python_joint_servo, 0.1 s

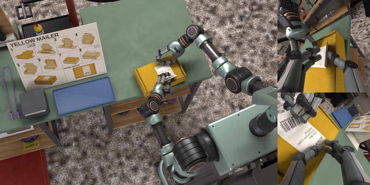R joints 40 -13 47 39 -86 -46, 584 63 925, -8 75 -66, 64 54 55, 1, tips 0 -8 144, 12 10 147, -12 10 147. L joints -11 1 108 57 -60 -28, 486 71 934, 56 -72 -41, -68 -11 -73, 14, tips 0 16 145, 12 -17 146, -12 -13 147. Torso joints 792. Base. Camera -38 529 2583, 29 -17 -94, -41 -91 4
right.servo_j([0.692, -0.227, 0.826, 0.681, -1.505, -0.806])
right.gripper.move(0.001)
right.move_thumb(0.000, -0.008, 0.144)
right.move_index(0.012, 0.010, 0.147)
right.move_middle(-0.012, 0.010, 0.147)
left.servo_j([-0.193, 0.009, 1.888, 0.991, -1.040, -0.491])
left.gripper.move(0.014)
left.move_thumb(0.000, 0.016, 0.145)
left.move_index(0.012, -0.017, 0.146)
left.move_middle(-0.012, -0.013, 0.147)
torso.move(0.792)
base.move(0.000, 0.000, 0.000)

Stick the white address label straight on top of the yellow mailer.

right.servo_j([0.687, -0.229, 0.791, 0.676, -1.487, -0.819])
right.gripper.move(0.030)
right.move_thumb(0.000, -0.036, 0.151)
right.move_index(0.012, 0.009, 0.147)
right.move_middle(-0.012, 0.010, 0.146)
left.servo_j([-0.202, -0.001, 1.886, 0.982, -1.027, -0.495])
left.gripper.move(0.005)
left.move_thumb(0.000, 0.011, 0.145)
left.move_index(0.012, -0.013, 0.146)
left.move_middle(-0.012, -0.007, 0.147)
torso.move(0.791)
